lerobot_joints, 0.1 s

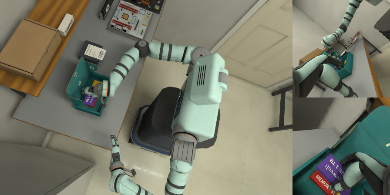R joints 87 16 -68 78 73 -101 109, 559 84 924, 0 0 -100, 100 2 0, 51, tips 12 6 105, 18 69 105, 4 70 106. L joints -13 55 27 128 130 -75 -30, 345 301 953, 26 -36 -89, -40 80 -44, 81, tips 13 11 103, 18 -89 104, 4 -89 106. Torso joints 226. Base. Camera 354 352 1961, -8 -33 -94, -94 -28 19
{"right_j1.pos": 87.1, "right_j2.pos": 16.1, "right_j3.pos": -68.1, "right_j4.pos": 78.3, "right_j5.pos": 73.0, "right_j6.pos": -101.1, "right_j7.pos": 109.2, "right_grip.pos": 63, "right_thumb_x.pos": 12.4, "right_thumb_y.pos": 5.9, "right_thumb_z.pos": 104.8, "right_index_x.pos": 17.7, "right_index_y.pos": 69.1, "right_index_z.pos": 105.0, "right_middle_x.pos": 3.6, "right_middle_y.pos": 69.6, "right_middle_z.pos": 105.6, "left_j1.pos": -13.1, "left_j2.pos": 55.0, "left_j3.pos": 26.7, "left_j4.pos": 128.0, "left_j5.pos": 130.5, "left_j6.pos": -74.9, "left_j7.pos": -30.3, "left_grip.pos": 100, "left_thumb_x.pos": 12.6, "left_thumb_y.pos": 10.6, "left_thumb_z.pos": 103.2, "left_index_x.pos": 17.8, "left_index_y.pos": -88.6, "left_index_z.pos": 104.4, "left_middle_x.pos": 3.9, "left_middle_y.pos": -89.0, "left_middle_z.pos": 105.7, "t1.pos": 225.5, "forward.pos": 0.0, "left.pos": 0.0, "turn_left.pos": 0.0}

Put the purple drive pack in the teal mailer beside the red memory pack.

{"right_j1.pos": 84.8, "right_j2.pos": 14.9, "right_j3.pos": -69.6, "right_j4.pos": 76.7, "right_j5.pos": 69.3, "right_j6.pos": -98.1, "right_j7.pos": 108.5, "right_grip.pos": 45, "right_thumb_x.pos": 12.9, "right_thumb_y.pos": 19.6, "right_thumb_z.pos": 104.3, "right_index_x.pos": 17.5, "right_index_y.pos": 61.0, "right_index_z.pos": 104.3, "right_middle_x.pos": 3.6, "right_middle_y.pos": 64.6, "right_middle_z.pos": 104.2, "left_j1.pos": -13.1, "left_j2.pos": 55.0, "left_j3.pos": 26.6, "left_j4.pos": 128.0, "left_j5.pos": 130.5, "left_j6.pos": -74.9, "left_j7.pos": -30.3, "left_grip.pos": 100, "left_thumb_x.pos": 12.4, "left_thumb_y.pos": 10.4, "left_thumb_z.pos": 103.1, "left_index_x.pos": 17.8, "left_index_y.pos": -89.0, "left_index_z.pos": 104.5, "left_middle_x.pos": 3.9, "left_middle_y.pos": -88.7, "left_middle_z.pos": 105.8, "t1.pos": 225.5, "forward.pos": 0.0, "left.pos": -0.1, "turn_left.pos": 0.0}
